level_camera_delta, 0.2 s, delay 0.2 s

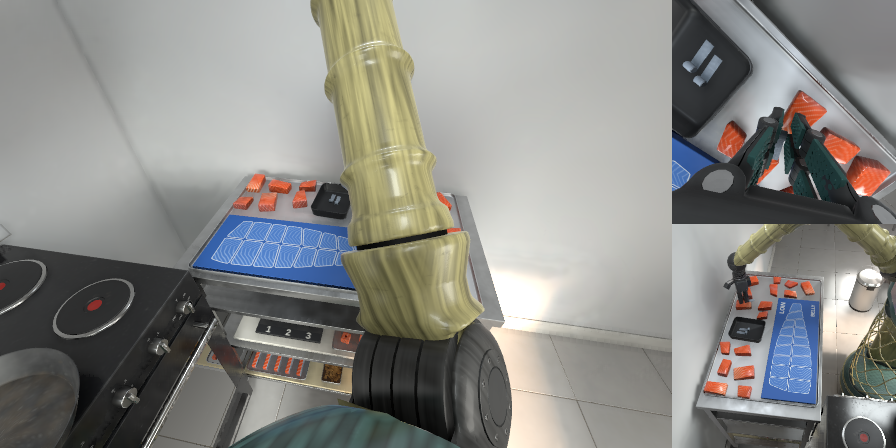R 143 533 838, 1 100 1, 97 -1 26, 13. Base. Head -59 40. Camera 625, 0 66 75, 100 1 0

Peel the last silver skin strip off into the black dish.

R388503503500500500497 B500500500
